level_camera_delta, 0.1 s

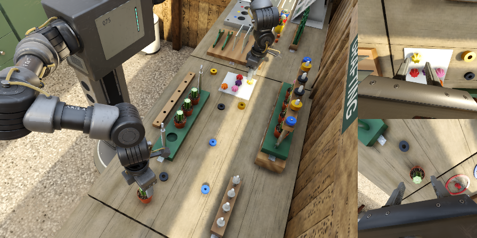R -116 732 327, 0 100 0, 63 0 -78, 67. L 344 786 899, 0 100 0, -59 0 -81, 39. Camera 847, 0 78 63, 100 0 0

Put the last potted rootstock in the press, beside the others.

R500501500500500500500 L500500500
